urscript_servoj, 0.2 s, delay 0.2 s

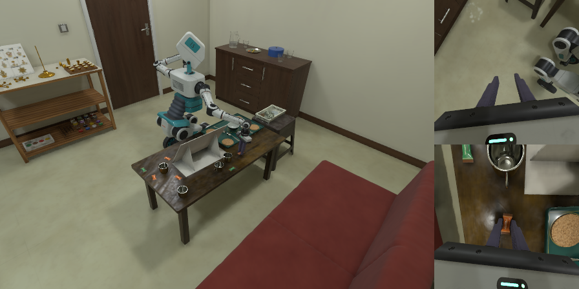R joints 99 124 -105 59 83 -86 127, -29 -777 15, -14 3 -99, 18 98 0, 24. L joints 108 90 -82 129 108 -95 -3, 335 329 218, 18 -19 -97, -71 -71 0, 45. Torso joints 25. Base. Camera -1257 -1789 1245, 56 58 -59, 73 -68 2
servoj([1.7321, 2.1641, -1.8399, 1.0327, 1.4477, -1.4935, 2.2175]) # right
rq_move(208) # right
servoj([1.8866, 1.5713, -1.4233, 2.2556, 1.8900, -1.6599, -0.0437]) # left
rq_move(166) # left
set_torso([0.025])
set_base([0.000, 0.000, 0.0000])

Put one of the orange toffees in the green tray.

servoj([1.6578, 2.2087, -1.7373, 1.2161, 1.4382, -1.5400, 2.1647]) # right
rq_move(255) # right
set_base([0.000, 0.000, 0.0004])
